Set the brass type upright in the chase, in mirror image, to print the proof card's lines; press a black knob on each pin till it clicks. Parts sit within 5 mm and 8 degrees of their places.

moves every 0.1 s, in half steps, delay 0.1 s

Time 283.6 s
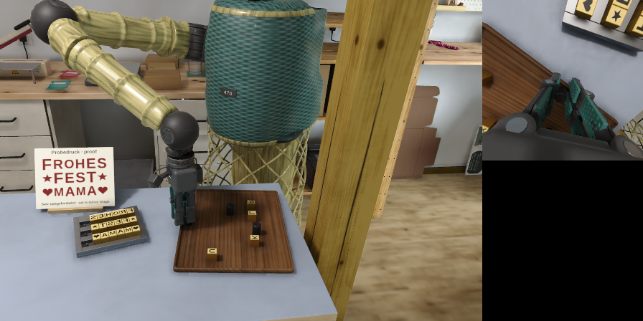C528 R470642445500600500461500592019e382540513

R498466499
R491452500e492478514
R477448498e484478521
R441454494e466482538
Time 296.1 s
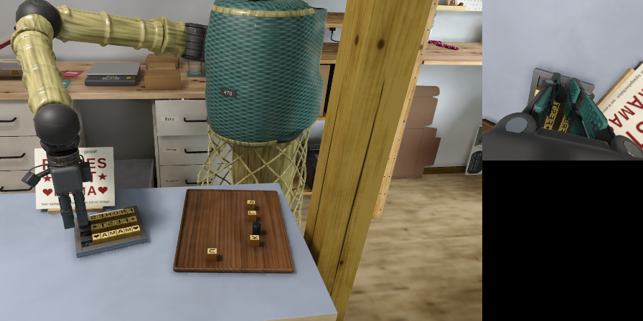C528 R410634429500600501461499592019e362543534

R503506499
R503514499
R503520499e499514497
R501520498e496520500
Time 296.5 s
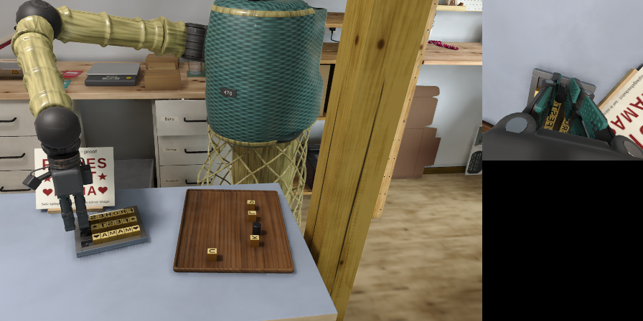C528 R410637429500600501461499592019e362544533

R500518500e498512499
R500516500
R503514499
R500514500
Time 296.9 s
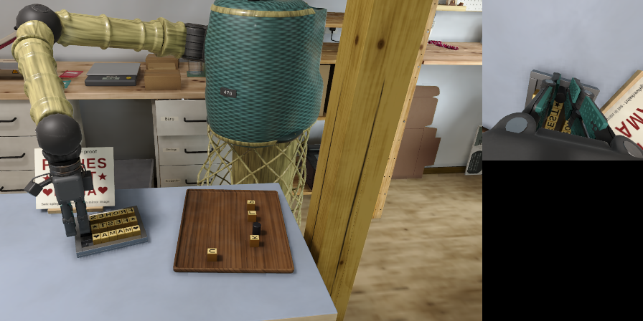C528 R410640429500600501461499592019e362546532

R500512500
R500502500498500499500
hold
hold
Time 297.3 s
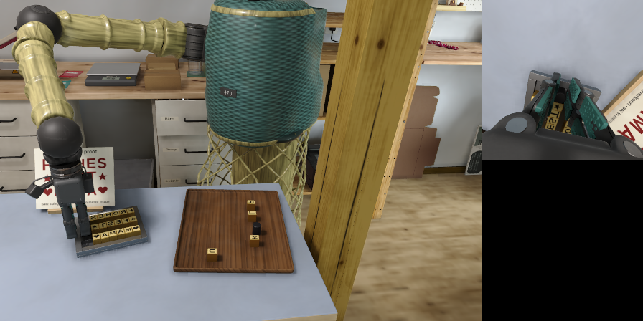C528 R410641429500600500461500592019e362547533

R501510498
R501518498499500502500
R500526500498500504500
R500532500
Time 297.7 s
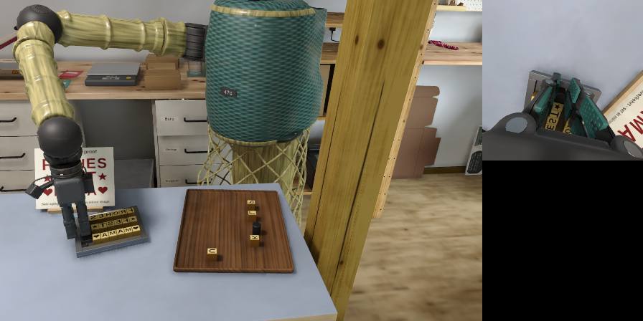C528 R410642429500600499460500592019e362547532

R498534499
hold
hold
hold
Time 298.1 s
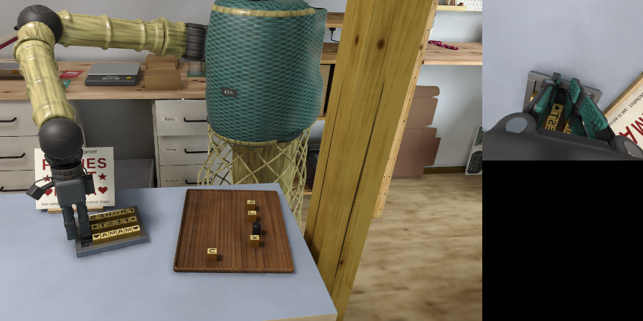C528 R410642429500600500460500592019e362547532

R498520499e499514497
R498514499e498512499
R498506499500502500500e500500500
R499498497e500498500
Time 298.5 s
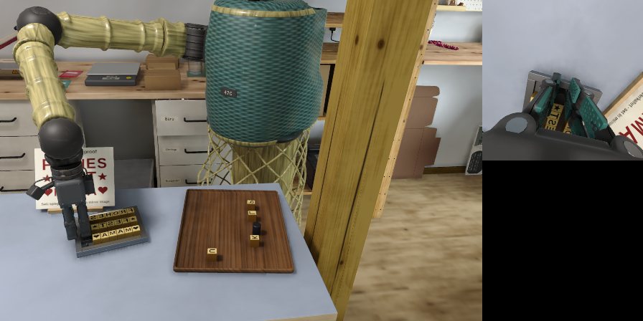C528 R410642429500600500461500592019e362548533

R501496498500500500500e501500498
Re501500498
hold
hold
hold
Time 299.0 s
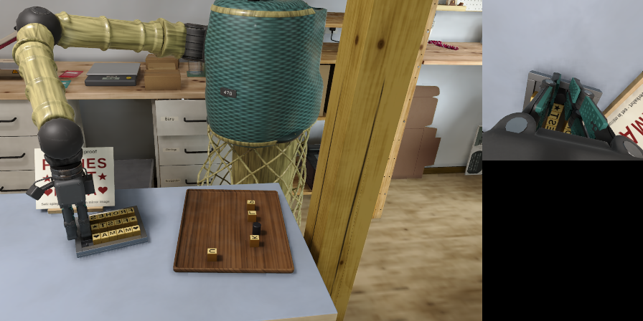C528 R410642429500600500461500592019e361548533

hold
hold
R502496501500500500510
R502496501500500500506
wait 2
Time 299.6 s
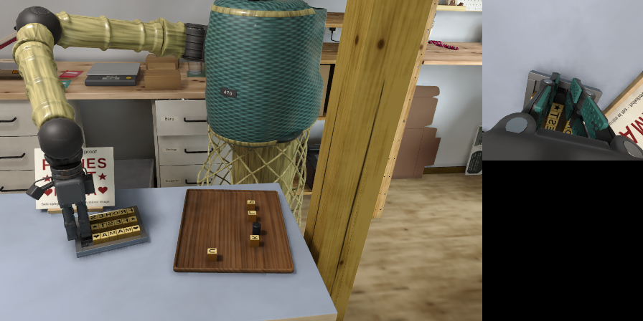C528 R410642429500600500460500592025e361547533

R501492498
R500476500
R513464501500502500500
R538460503500504500500
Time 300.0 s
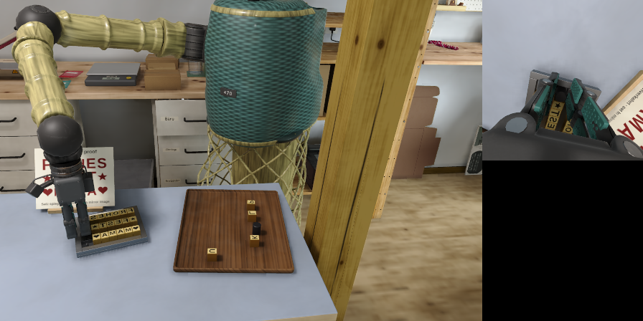C528 R410638429500600500461500592025e362545533

R572464505502506501505e521474481
R603470508502508501500e532478468
R624478511500508500500e540478459
R633482510500508500500e550478450
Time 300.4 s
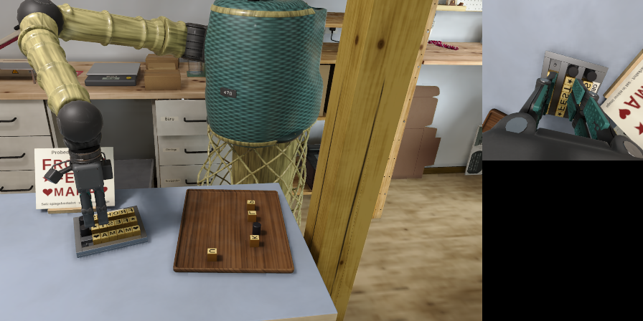C528 R431631431500600500466500594030e368539527

R635486511500510500500e556482446
R635492511501510498500e558484447
R632494512501510498500e563484447
R632496512500510500500e568488445
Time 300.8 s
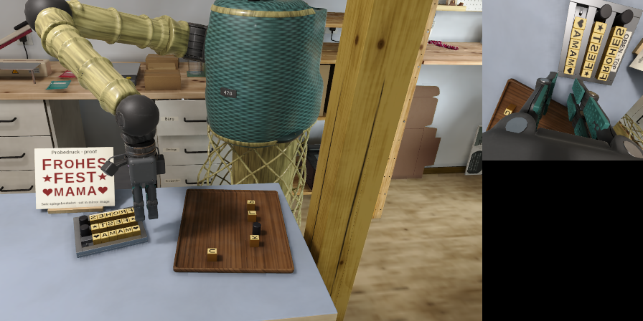C528 R457629433500600500472500596030e381535515

R633498510500508500500e572494444
R635500511501508498500e579494445
R632504512501510498500e582496447
R632506512500510500500e586498448
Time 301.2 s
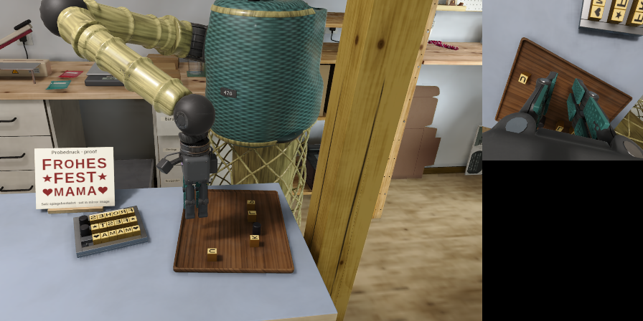C528 R486629435500600500479500598030e399533503

R622508510500508500500e584504452
R603514508499506497500e572508461
R572518505499506497500e551508474
R533522504e526512485
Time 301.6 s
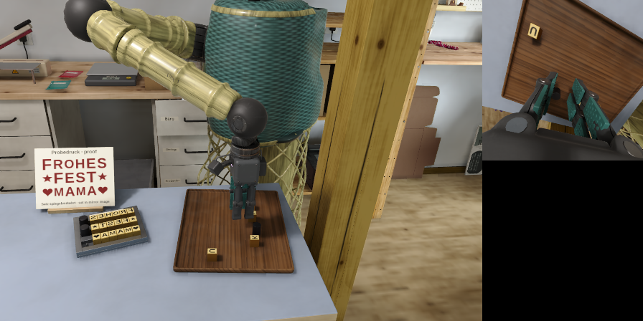C528 R511631437500600500485500599030e415534494

R508518501
R500510500
hold
hold
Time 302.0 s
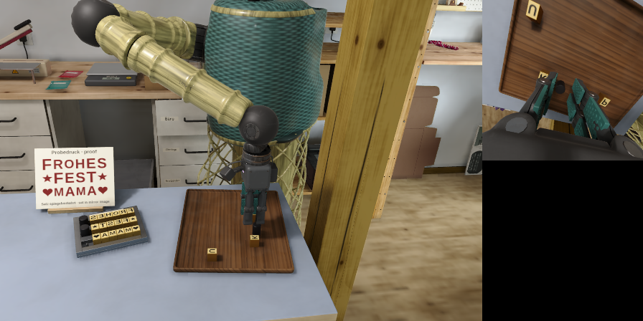C528 R514634437500600500486500599030e416536493

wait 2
R500500500
R500502500
R500510500
R501520498
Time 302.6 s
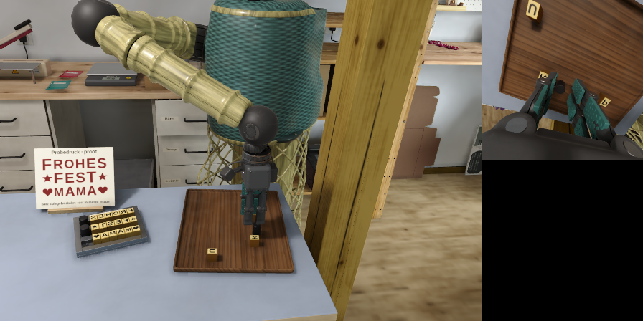C528 R514635437500600500486500599030e416536493

R501526498
R500528500
R499526502e500518496
R500520500e500518496
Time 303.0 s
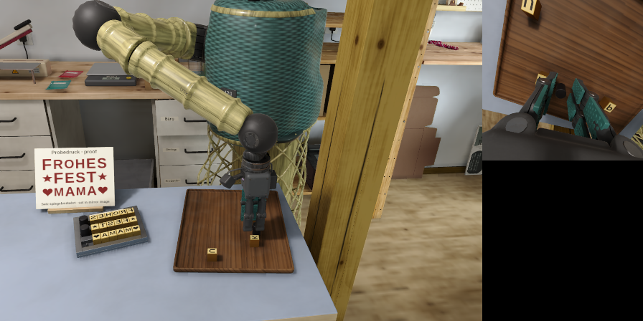C528 R514641437500600500486500599030e417539492

R500510500
hold
hold
R500498500500500500470
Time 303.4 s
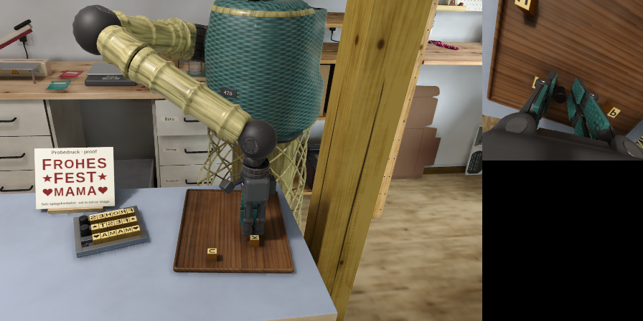C528 R514642437500600500486500599030e416540492

hold
hold
hold
hold
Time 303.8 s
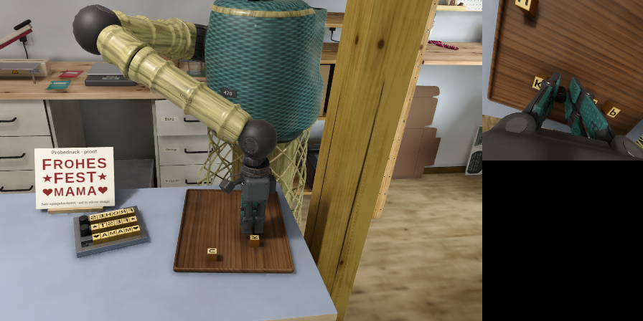C528 R513642437500600500486500599019e416540492

hold
R500482500
R498464499
R487454499500498500500e486476511
R471454496e473480517
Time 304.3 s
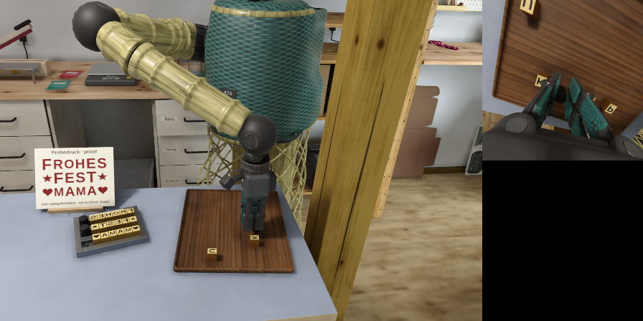C528 R513637437500600500486500599019e415536493

R431460487500494500500e449484528
R396470483500492500500e426490540
R375480480500490500500e416498546
R370486478502490501500e418506547
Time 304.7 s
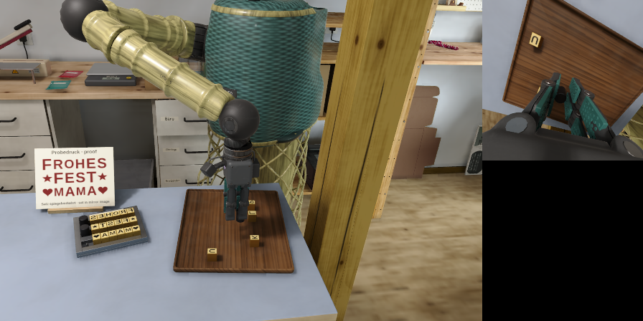C528 R496629434500600500481500598019e401534502

R369490475502490501500e422506549
R366494476500490500500e428506549
R365498478499490502500e433508549
R366500476499492502500e438514547
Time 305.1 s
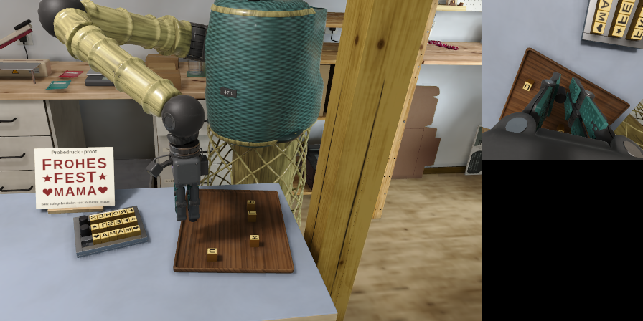C528 R467627429501600500473500596019e384536512

R369502475499492502500e442514547
R368504477499490502500e448518543
R368506477499490502500e454516541
R370510478500490500500e461518535
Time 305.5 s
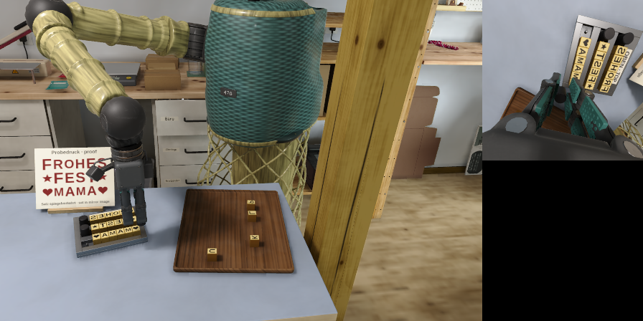C528 R438628424500600500467500594019e372540522

R387514479500492500500e467522529
R411518483499494502500e479520519
R448520490499496502500
R482520496
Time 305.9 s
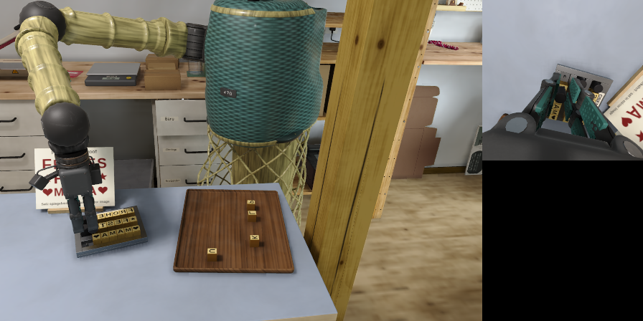C528 R415632421501600500461500592019e367544527

R498514499
R503506499
R502502501
hold
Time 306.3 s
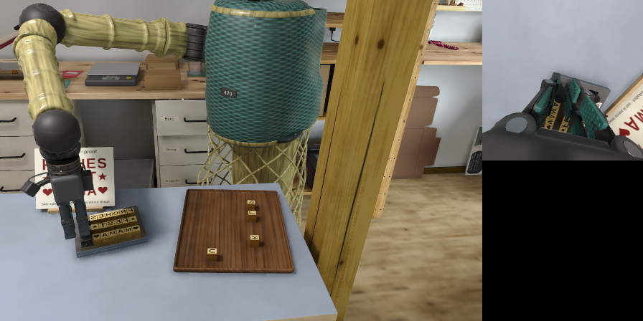C528 R414634420500600500461500592019e367545526

hold
hold
R501506498
R499514497
R501520498
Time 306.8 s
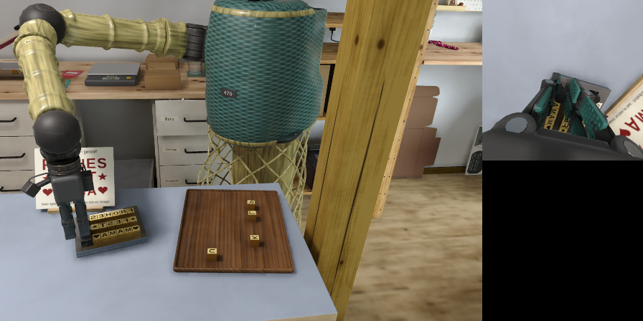C528 R414635420500600500461500592019e367546526

R501520498
R502518501
R502514501e499512497
R500514500e498512499
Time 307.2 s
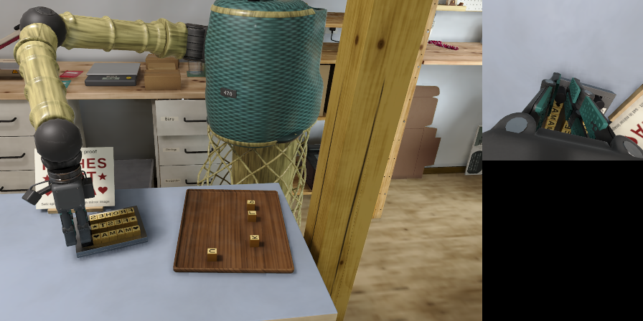C528 R414639420500600500461500592019e368548525

R500512500e498510499
R500510500
hold
hold
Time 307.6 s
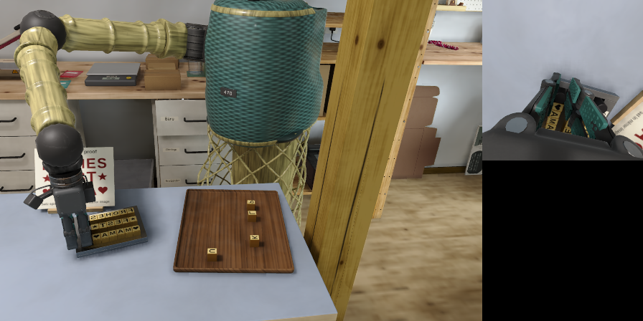C528 R414641420500600500461500592019e367549525

R500510500499500502500
R500518500
R500526500498500504500
R500532500
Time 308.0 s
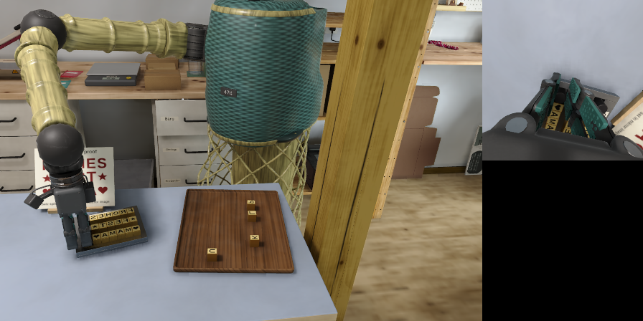C528 R414642420499600499461500592019e368549525

hold
hold
R498528499
hold
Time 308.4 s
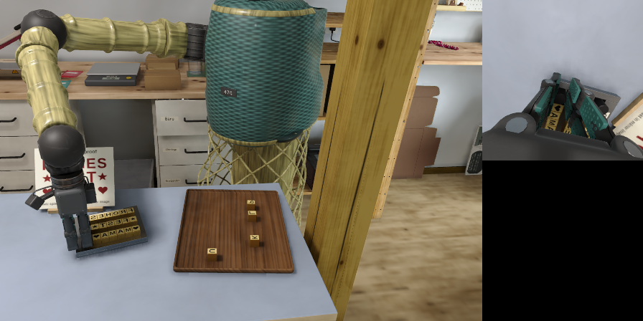C528 R414642420499600500461500592019e368549525

hold
R499520497
R499514497500500500500
R499506497
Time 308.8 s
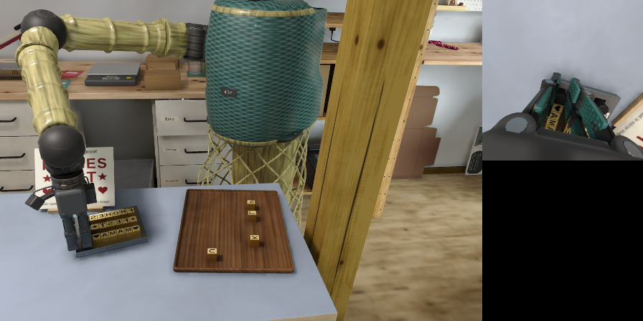C528 R414642420500600500461500592019e368549525

R499498497500500500500
R499496497
R499496497500500500500
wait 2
R501496498
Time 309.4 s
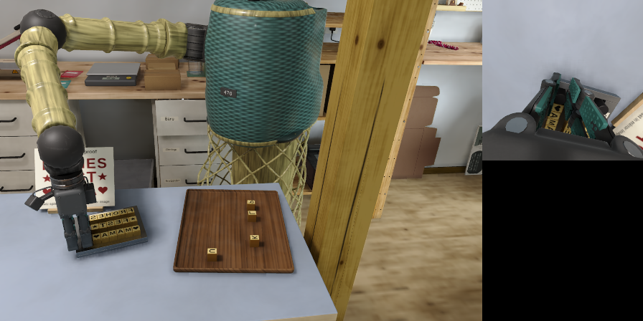C528 R414642420500600500461500592019e368549525

hold
hold
R501496498500500500510
R501496498500500500506
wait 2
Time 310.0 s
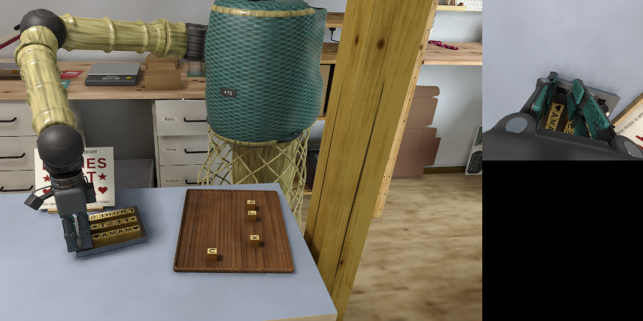C528 R414642420500600500461500592025e368548525

R501494503e497504503
R501480503e495498507
R497456507500500500540e495478511
R493428516500500500540e490460522
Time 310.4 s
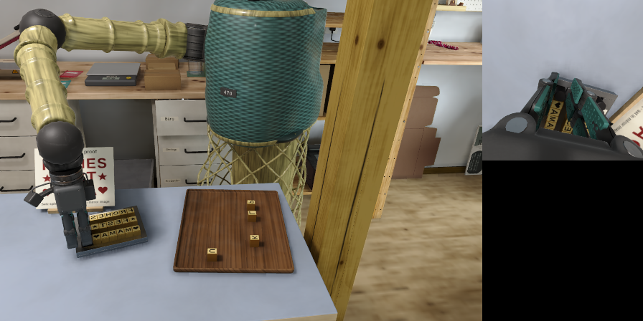C528 R413637421500600500461500592025e367547526

R485414535500500500540e477454542
R473412556500500500531e464452563
R466418568e460456572
R467428571e462462573
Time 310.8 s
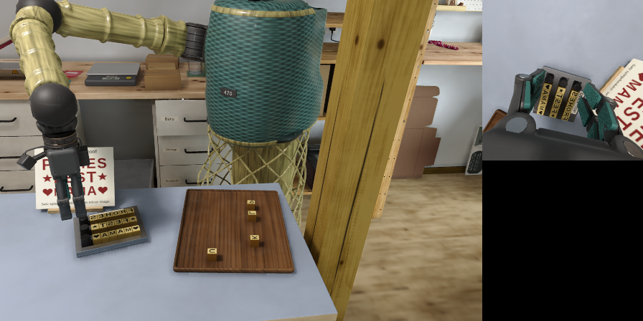C528 R408619431500600499460501592070e360536539

R475444557e472472558
R485462535
R493480516
R497492507
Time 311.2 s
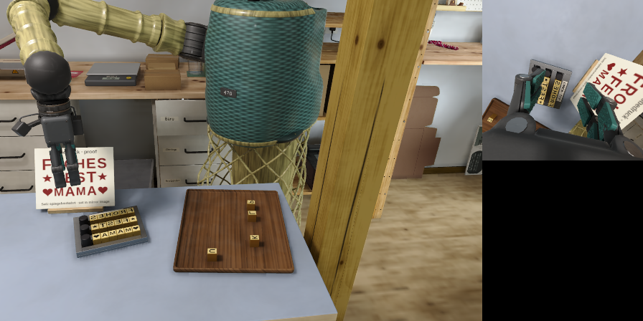C528 R405610440500600499460501592070e356532548

hold
hold
R500500500
hold
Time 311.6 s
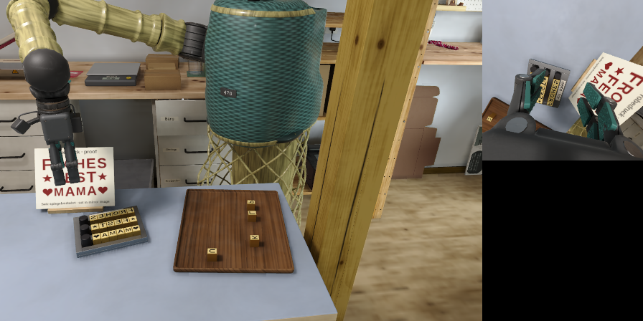C528 R404610441500600500461500592070e356531548

hold
hold
hold
hold
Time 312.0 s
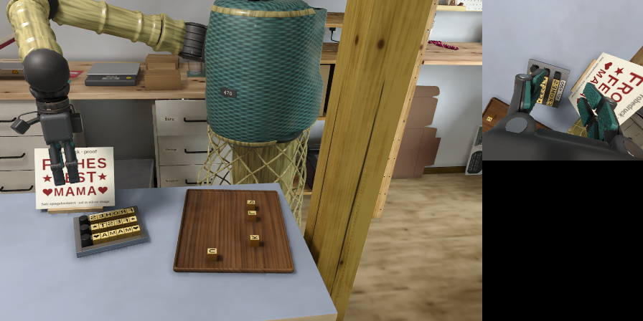C528 R404610441500600500461500592070e356531548

hold
hold
hold
hold
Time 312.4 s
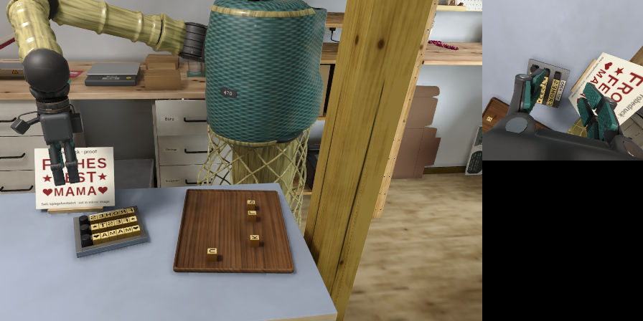C528 R404610441500600500461500592070e356531548

done
